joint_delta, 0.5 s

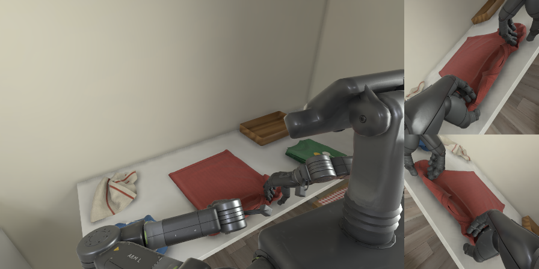R joints 71 60 -74 138 -137 67 -130, 408 -139 27, 5 3 -100, 86 50 5, 22, tips 15 28 124, 21 65 125, 4 66 125, -13 66 122, -27 68 110. L joints 78 39 -86 142 31 -95 83, 378 76 27, 6 -1 -100, -97 23 -6, 23, tips 15 -28 124, 21 -65 125, 4 -65 125, -13 -66 122, -27 -68 110. Torso joints 174. Base. Camera -69 292 675, 81 -28 -51, -35 -93 -5

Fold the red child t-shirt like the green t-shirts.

R517517496506571487427499t500499500i499500500m500500500r500500500l500500500 L518509497513552531461499t500500500i500499500m500500500r500500500l500500500 B500500500
